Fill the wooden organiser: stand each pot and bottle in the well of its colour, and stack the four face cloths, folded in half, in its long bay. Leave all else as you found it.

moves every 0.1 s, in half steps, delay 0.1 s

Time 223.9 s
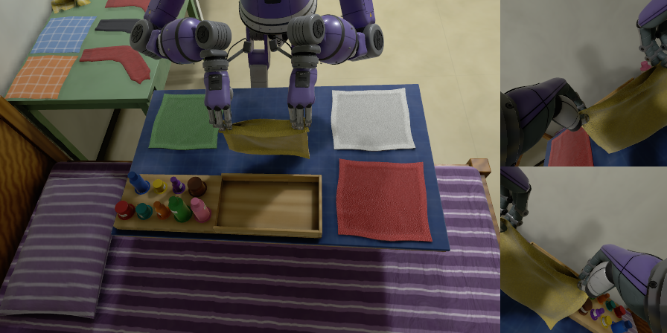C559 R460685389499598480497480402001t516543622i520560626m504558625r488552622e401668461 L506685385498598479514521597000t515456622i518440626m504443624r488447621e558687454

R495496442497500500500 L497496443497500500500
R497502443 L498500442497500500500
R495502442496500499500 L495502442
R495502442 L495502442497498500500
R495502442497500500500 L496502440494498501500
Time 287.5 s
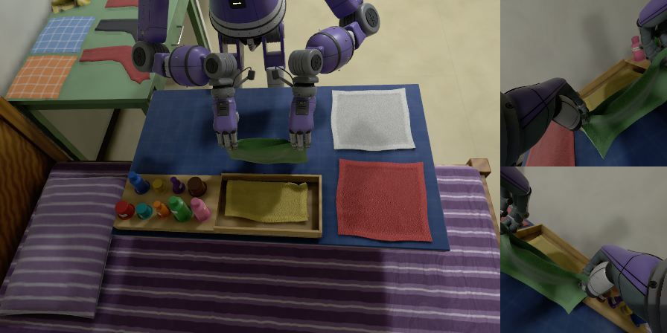C559 R460712393500599486497486401001t515544622i518560625m504560625r487554622e396684461 L506712389498599486513514598001t516457622i520441626m504442625r487447622e558685475

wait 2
R500502497 L500502497
R499504494 L499506494
R498508489503500500500 L500508490503500500500
R499512484 L500512483
R499516477 L498516476
R498520472502502501500 L495518472
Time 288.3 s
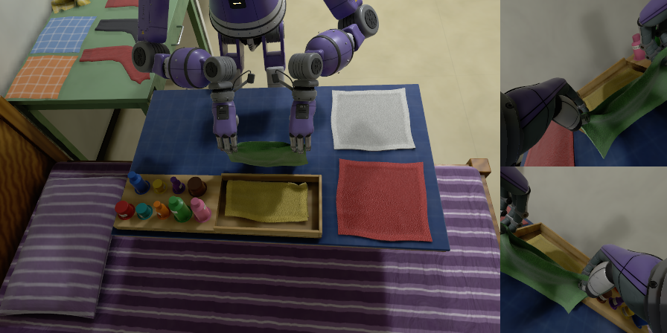C559 R460714391500599487497487401001t515544622i518560625m504560625r487554622e397684460 L506714387498599488513512598001t516457622i520441626m504442625r487447622e557686474

R498518469 L498516469501502498500
R498514469503500500500 L499514467503502500500
R497512466 L496512468
R497512463501500498500 L496512465
R496510465503500500500 L497510463503500500500
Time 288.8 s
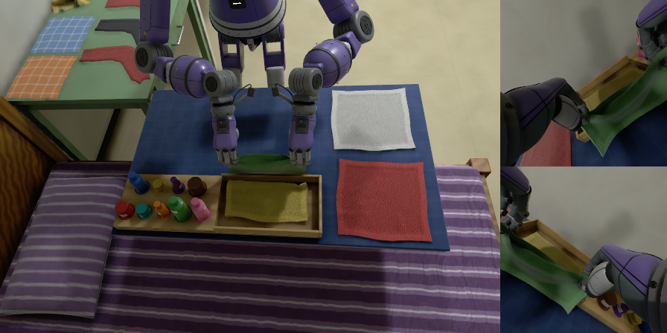C559 R459719381500599489496489401001t515544622i518560625m504560625r487554622e401682457 L505719377498599489514511598001t516457622i520441625m504442625r487447622e552686467

R497508466 L497508466
R499510464 L499510464
R497510466503500500500 L497512466503498500500
R496510465e511484481 L497512466
R497514466 L497512466501500498500
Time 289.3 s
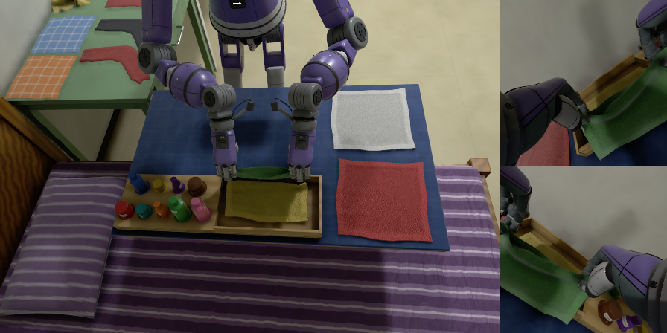C559 R458721373500600492496492400001t515544622i518560625m504560625r487554622e404680453 L504722369499600492514508599001t516457622i520441625m504442625r487447622e547685460

R496516468503500500500 L499514467503500500500
R496516468 L497514466t503474487
R499514467503500500500 L496516468503500500500
R498516469 L498518469i500519492
R498516469 L498518469m501509496
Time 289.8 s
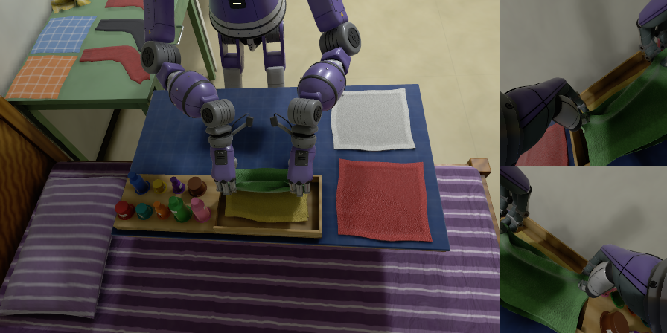C559 R457726364500600495496495400001t515544622i518560625m504560625r487554622e409676449 L503726360499600495514505599001t516457622i520441625m504442625r487447622e541683453

R496518468503500500500 L498518469503500500500
R498518469 L497516470
R498516472502500501500 L498516472503500500500
R499516477502500501500 L498516476
R500512480e523476485 L497510480
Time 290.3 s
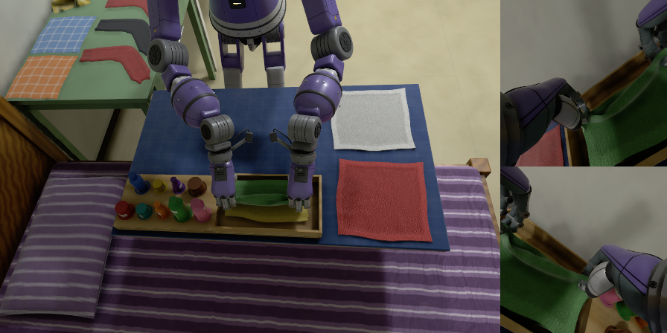C559 R457731355500600497497497400001t515544622i518560625m504560625r487554622e417671444 L502731351499600498514502599001t517457623i522441626m504442625r487447622e534680446

R499510484501500498500e519476484 L499510484501500498500
R498506486e518480488 L499506487
R499504492e513486492 L500506493
R498502496e505492494 L501504496
Re504496495
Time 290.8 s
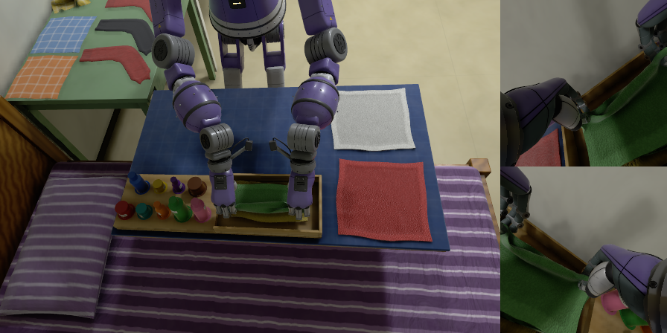C559 R456733351500600498497498400001t515544622i518560625m504559625r487554622e423666441 L502733347500600499514501599001t517457623i522441626m504442625r487447622e530677442

R500502500502500501500
hold
L500500500
hold
hold
R500502497494500501500t503520490i502482494m500492497r500501500 L500500497496500502500t501477489i498518493m500508497
